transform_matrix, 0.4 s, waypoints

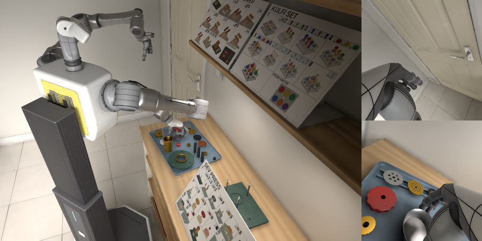R 548 -201 32, 0 0 -100, 60 -80 0, 79, tips 11 3 134, 26 99 135, 6 98 135, -10 44 71. L 661 83 488, 0 0 -100, -94 -35 0, 104, tips 9 10 133, 25 -112 135, 6 -113 135, -11 -113 131. Base. Camera -555 -843 1083, 70 39 -59, 49 -87 1
right matrix: 0.798 0.603 -0.002 0.548 0.603 -0.798 0.001 -0.201 -0.002 -0.002 -1.000 0.032; gripper: 0.079; thumb: 0.011 0.003 0.134; index: 0.026 0.099 0.135; middle: 0.006 0.098 0.135; ring: -0.010 0.044 0.071
left matrix: 0.345 -0.939 -0.002 0.661 -0.939 -0.345 0.001 0.083 -0.001 0.001 -1.000 0.488; gripper: 0.104; thumb: 0.009 0.010 0.133; index: 0.025 -0.112 0.135; middle: 0.006 -0.113 0.135; ring: -0.011 -0.113 0.131
base: 0.000 0.000 0.000

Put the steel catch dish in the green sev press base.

right matrix: 0.792 0.610 -0.003 0.549 0.610 -0.792 -0.004 -0.201 -0.005 0.001 -1.000 0.032; gripper: 0.065; thumb: 0.012 0.011 0.134; index: 0.026 0.091 0.135; middle: 0.006 0.090 0.135; ring: -0.010 0.043 0.071
left matrix: 0.345 -0.939 -0.002 0.662 -0.939 -0.345 0.001 0.082 -0.002 0.001 -1.000 0.489
base: 0.000 0.000 -0.001
